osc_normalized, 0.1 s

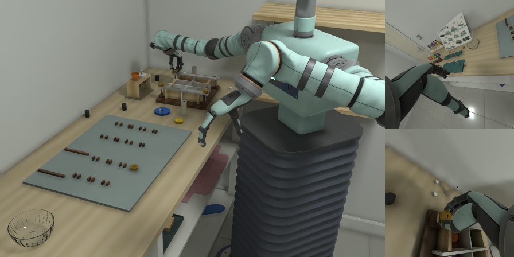R 132 -800 88, 4 3 -100, -95 -32 -4, 19, tips 11 23 104, 20 55 105, 5 55 105. L 484 315 361, 0 0 -100, -100 0 0, 81, tips 13 10 103, 18 -89 104, 3 -90 105. Base. Camera 898 1032 828, -38 -79 -48, -91 42 2

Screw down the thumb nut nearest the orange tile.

[0.004, 0.001, -0.004, 0.004, -0.010, 0.024, 0.88, -0.008, -0.026, 0.007, -0.001, 0.009, 0.000, 0.001, 0.007, 0.000, 0.000, 0.000, 0.000, 0.000, 0.000, 0.000, -1.00, 0.000, 0.000, 0.000, 0.000, 0.000, 0.000, 0.000, 0.000, 0.000, 0.000, 0.000, 0.000]
